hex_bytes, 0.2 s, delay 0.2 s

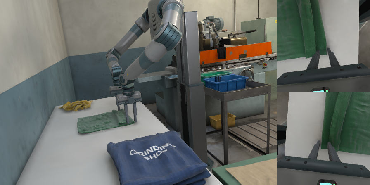R -165 446 1441, 2 99 -10, -96 -1 -28, 33. L -93 448 1202, -3 99 10, 96 1 27, 34. Base. Camera 1287, -3 23 97, 99 11 0

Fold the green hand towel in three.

7FF81A7FA7F97FD802CB07FB7E380280A803801C53800800800
